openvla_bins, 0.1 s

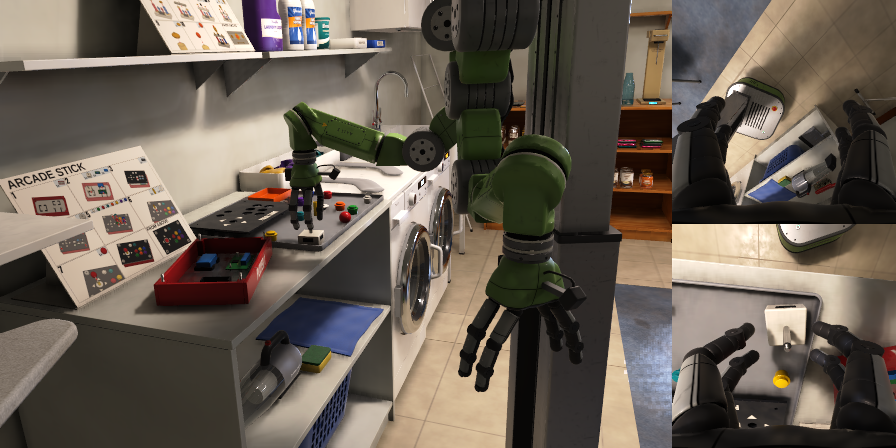R -71 -11 1444, 5 96 29, -26 29 -92, 63, tips 18 -40 147, 18 39 147, -18 40 146, -18 -40 147. L 245 181 740, 5 96 29, -93 15 -33, 126, tips 18 74 147, 18 -74 147, -18 -74 147, -18 74 147. Base. Camera 477, -5 -96 -29

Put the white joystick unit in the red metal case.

129 135 129 128 127 128 129 128 128 128 128 128 128 128 128 128 128 128 128 128 128 128 128 128 128 255 128 128 128 128 128 128 128 128 128 128 128 128 128 128 128
